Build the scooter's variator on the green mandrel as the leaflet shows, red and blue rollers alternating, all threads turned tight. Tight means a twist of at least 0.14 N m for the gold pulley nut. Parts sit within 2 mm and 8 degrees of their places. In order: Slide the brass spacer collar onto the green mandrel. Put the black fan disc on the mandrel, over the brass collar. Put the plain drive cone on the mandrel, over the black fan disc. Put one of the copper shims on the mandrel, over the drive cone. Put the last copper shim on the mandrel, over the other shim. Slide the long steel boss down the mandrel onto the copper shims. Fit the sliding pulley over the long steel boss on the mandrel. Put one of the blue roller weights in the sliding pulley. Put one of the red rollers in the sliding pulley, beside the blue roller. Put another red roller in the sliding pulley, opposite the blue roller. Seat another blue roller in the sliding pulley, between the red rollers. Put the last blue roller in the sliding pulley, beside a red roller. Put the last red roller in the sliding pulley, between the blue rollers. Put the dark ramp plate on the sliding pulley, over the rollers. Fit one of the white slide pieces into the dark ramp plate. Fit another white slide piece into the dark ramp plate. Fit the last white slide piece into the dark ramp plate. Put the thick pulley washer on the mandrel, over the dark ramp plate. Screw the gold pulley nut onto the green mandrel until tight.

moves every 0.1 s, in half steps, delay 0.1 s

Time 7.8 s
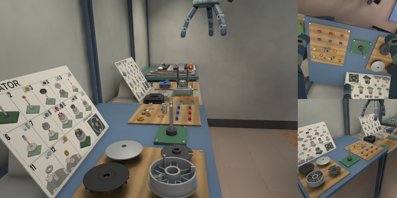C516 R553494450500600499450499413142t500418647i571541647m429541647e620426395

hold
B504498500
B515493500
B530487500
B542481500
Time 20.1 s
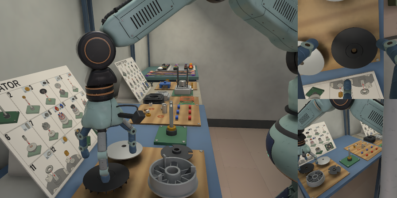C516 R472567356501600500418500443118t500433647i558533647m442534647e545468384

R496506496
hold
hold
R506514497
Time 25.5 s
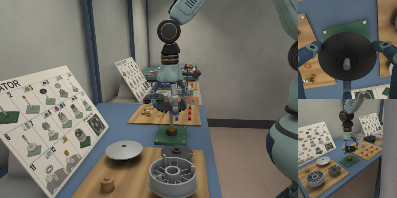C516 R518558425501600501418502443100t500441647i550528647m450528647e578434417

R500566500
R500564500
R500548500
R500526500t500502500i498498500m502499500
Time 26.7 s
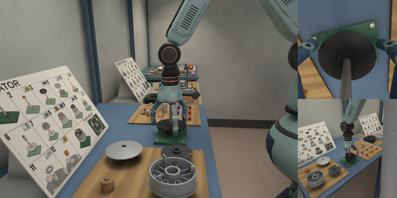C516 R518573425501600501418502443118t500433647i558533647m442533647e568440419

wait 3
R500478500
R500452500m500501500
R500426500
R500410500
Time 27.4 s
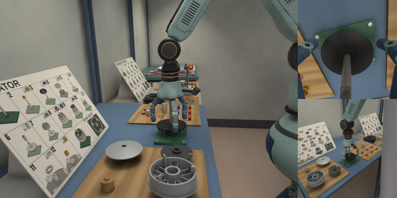C516 R518563425501600501418501443118t500433647i558533647m442533647e575436417

R496406496
R488412487
R463442466
R441476445
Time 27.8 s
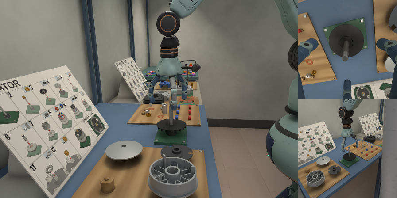C516 R516546423501600501418501443118t500433646i558533647m442534647e583431415

R431502433
R429516432499500501500
R433530436
R439544439
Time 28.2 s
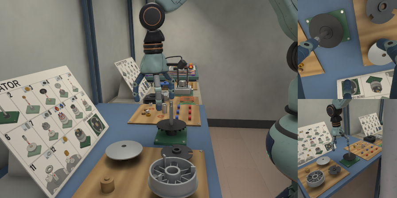C516 R499548407501600501418502443118t500433646i558533647m442534647e571438410

R442554442
R443560444497500503500
R444560445
R447558448
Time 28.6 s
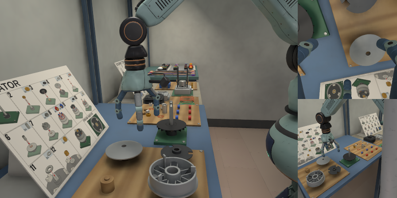C516 R488558396501600500418501443118t500433646i558533647m442534647e557449404

R456546459
R470530473
R486514485
hold
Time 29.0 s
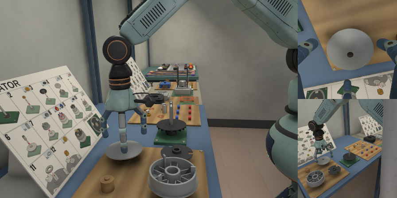C516 R479567388501600500418501443118t500433646i558533647m442534647e550457401

hold
R500500503
hold
hold
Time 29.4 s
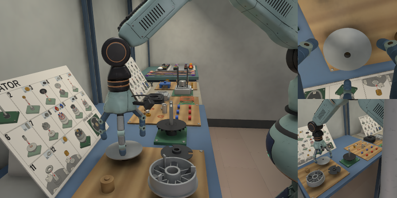C516 R479567388500600500418500442118t500433646i558533647m442534647e550457401

R501520499
R501538499
R500536500
R500524500
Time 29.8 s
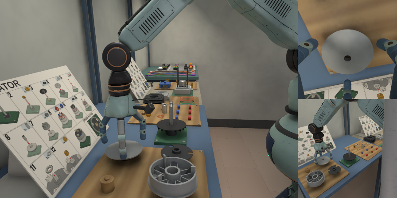C516 R479572388500600500418500443118t500433646i558533647m442534647e548459401

R501514499
hold
hold
Rt500506500i495497500m505497500
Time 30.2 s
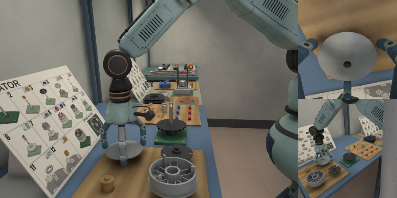C516 R480575388500600500418500443118t500433646i558533647m442534647e548460400

Rt500504500i498499500m501499500
Rt500505501i493496501m506496501
Rt500507500i496497500m504498500
Rt500507500i496498500
Rt500498500i497498500m503498500
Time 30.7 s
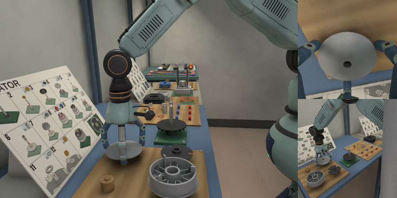C516 R480575388500600500418500443104t500441647i552530647m447530647e548460400

Rt500497500
Rt500502500i492495500m507495500
Rt500505500i491495500m509495500
Rt500507500i489494500m510495500
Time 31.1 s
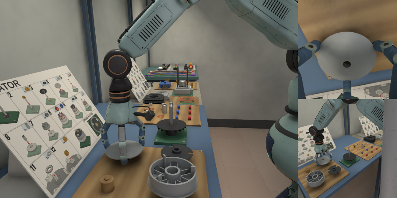C516 R480575388500600500418500443102t500440647i551528647m449529647e548460400

R500498500t500507500m510495500
R500492500i490495500
R500482503
R505470506
R514460512
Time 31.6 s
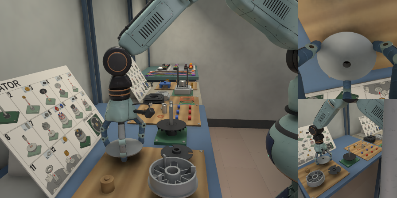C516 R480570389500600500418500442102t500440647i550528647m449529647e549458401

R530448530
R548442546
R554440553
R556440555
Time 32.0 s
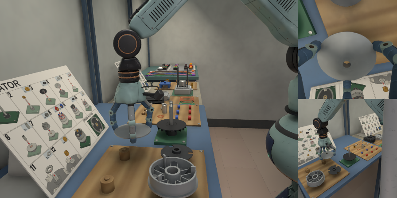C516 R491558399500600499418499442102t500440647i550529647m449529647e559447406

R557440556
R558442558
R561452561
R565462565
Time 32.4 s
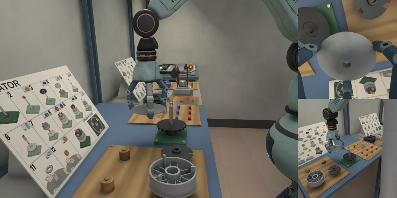C516 R502548410499600499418499443102t500440647i550529647m449529647e574436411

R568478568
R567492564
R553508552
R535516535
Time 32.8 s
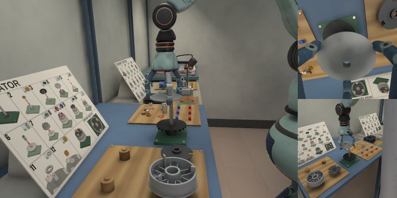C516 R516546423499600499418499442102t500440647i550529647m449529647e584430415

R516512518
hold
hold
hold
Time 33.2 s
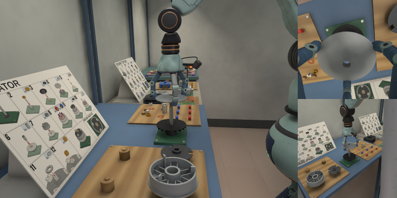C516 R518547425500600499418500442102t500440647i550529647m449529647e585430416

R500508497
R499518496
R497524497
R500526500
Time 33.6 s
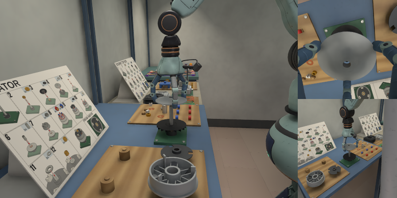C516 R518551425500600500418500443102t500440647i550529647m449529647e583431416

R500526500
R500528500
R500538500
R500550500
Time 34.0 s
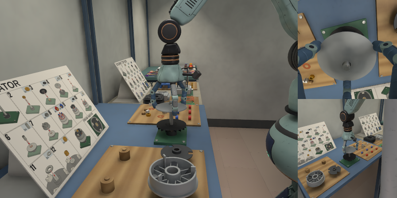C516 R518558425500600500418500443102t500440647i550528647m449529647e578434417

R500560500
R500560500m511496500
R500544500
R500524500
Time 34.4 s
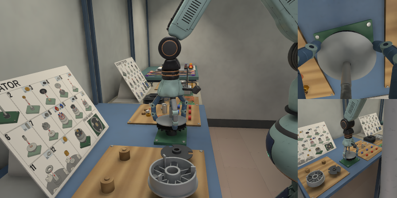C516 R518570425500600500418500443102t500440647i551528647m449529647e570439418

R500510500
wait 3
Rt500505501i491497501m508496501
R500500500t500500502i498501502m501500502
Rt500488502i506505502m494504502
Rt500484500i517510500m484510500
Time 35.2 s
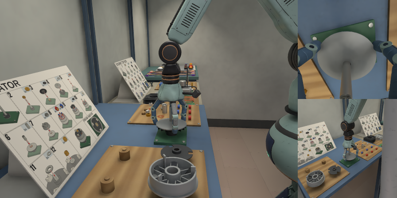C516 R518571425500600500418500443104t500439648i551529648m448530648e569439419

Rt500482498i519511498
Rm488507498
Rm493504498
Rt500499500m496502499
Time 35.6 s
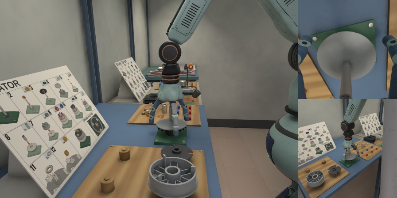C516 R518571425500600500418500443142t500419647i570540647m432539647e569440419

Rt500498500
Rt500499500
R500486500
R500462500
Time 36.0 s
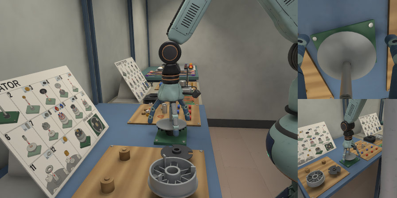C516 R518570425500600500418500443142t500418647i571541646m429541646e570439419

R500436500t500512500i489494500m511494500
R500414500
R497406508t500511500i490494500m509495500
R495408524t500507499i491494499m509495499
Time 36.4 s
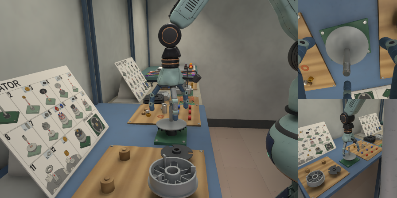C516 R518553426500600500418500442123t500430647i560535647m440535647e581432417

R489436551t500506500i490494500m510494500
R481470580t500505500i490494500m510494500
R476500598t500506500i489494500m510494500
R476514601t500507500i490494500m510494500
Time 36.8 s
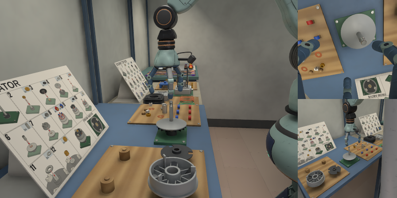C516 R515544441500600499418499442100t500437647i548528647m451528647e582432421

R476524598t500508500i490494500m510494500
R476532595t500509500i490494495m510494496
R478540594t500509500i490494491m510494492
R479542593t500509500i488493487m512493487
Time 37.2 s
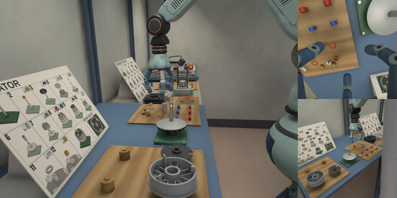C516 R510551462500600499418499442072t500448647i535520642m465520643e574440431

R479544593t500510498i491495491m510494490
R478544591t500512492i497498495m504498494
R478544591t500512489i498499498m502499498
R478544591t500512488
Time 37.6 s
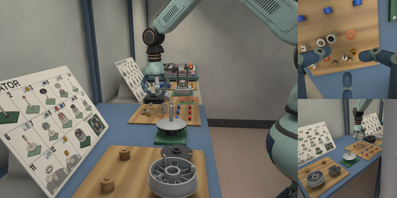C516 R504562486500600499418499442049t500465638i527515633m473515633e566452443

R479552587t500507497i496498498m504498498
R483562579t500501504i494497497m506496497
R488564558t500496504i500500501m501500500
R492560529t500501496i502501501m498501501
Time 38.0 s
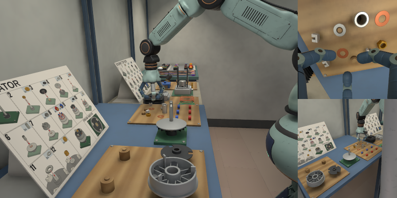C516 R502573500500600499418499442041t500467639i523513631m477513631e560467454

R495540510t500501496i500500501m500500501
R499516501t500503496i501501501m498501501
Rt500500499i499499500m501499500
Rt500502498i502501500m498501500
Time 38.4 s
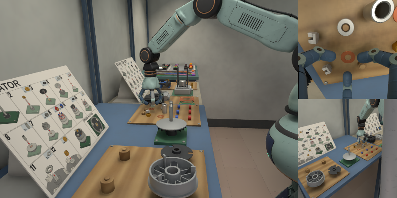C516 R501578501500600499418499442042t500469634i524514633m476514632e559470456

R500500500t500501499
R497508500m499501500
R494520500
R494524500
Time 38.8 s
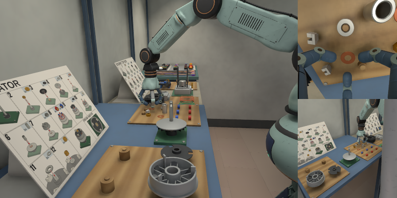C516 R500580501500600499418499442043t500470633i526515632m475515632e558471456

R497522500
R500514500
hold
Rt500506500i496498500m504498500
